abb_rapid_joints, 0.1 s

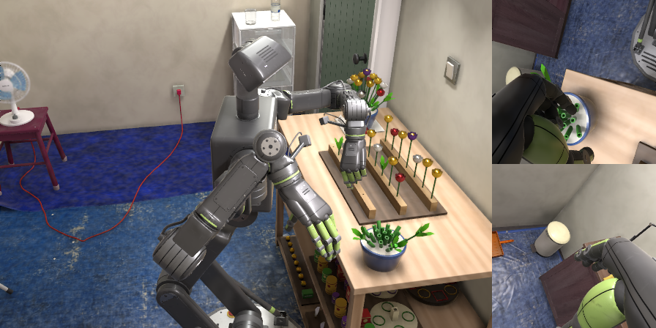R joints 91 113 -33 129 -82 112 -132, 200 -460 433, -1 0 -100, 82 -57 0, 96, tips 15 -12 123, 21 106 124, 4 106 125, -13 107 122, -28 104 102. L joints 81 37 -70 126 90 -85 -27, 347 69 238, 30 23 -93, 30 90 32, 29, tips 15 -16 124, 15 -78 125, 6 -44 74, -10 -40 66, -21 -39 59. Torso joints 450. Base. Camera 157 -1307 1149, -9 84 -53, 99 10 -2
T_ROB_R: MoveAbsJ [91.5,112.9,-32.6,129.0,-81.7,112.2,-132.2], vmax, fine, tool0;
T_ROB_R: g_MoveTo 96.0;
T_ROB_R: Set_thumb [15.0,-12.0,123.1];
T_ROB_R: Set_index [21.1,105.7,124.2];
T_ROB_R: Set_middle [4.0,106.3,125.3];
T_ROB_R: Set_ring [-12.5,106.7,121.6];
T_ROB_R: Set_little [-28.1,104.4,102.2];
T_ROB_L: MoveAbsJ [80.8,36.9,-69.7,125.6,90.1,-85.0,-26.8], vmax, fine, tool0;
T_ROB_L: g_MoveTo 29.5;
T_ROB_L: Set_thumb [14.8,-16.2,124.0];
T_ROB_L: Set_index [15.1,-77.6,125.2];
T_ROB_L: Set_middle [6.5,-43.7,74.5];
T_ROB_L: Set_ring [-9.9,-40.0,65.9];
T_ROB_L: Set_little [-21.4,-38.6,59.3];
Set_torso [450.4];
Set_base [0.0,0.0,0.0];

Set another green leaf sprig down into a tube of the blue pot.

T_ROB_R: MoveAbsJ [91.5,112.9,-32.7,129.0,-81.8,112.2,-132.3], vmax, fine, tool0;
T_ROB_R: Set_thumb [14.9,-12.0,123.1];
T_ROB_L: MoveAbsJ [77.2,47.4,-65.9,123.0,98.3,-85.0,-40.5], vmax, fine, tool0;
T_ROB_L: g_MoveTo 29.1;
T_ROB_L: Set_thumb [14.7,-16.3,124.0];
T_ROB_L: Set_middle [6.5,-43.1,74.0];
T_ROB_L: Set_ring [-10.0,-40.6,65.0];
T_ROB_L: Set_little [-21.1,-38.6,59.4];
Set_base [0.0,-0.2,0.0];
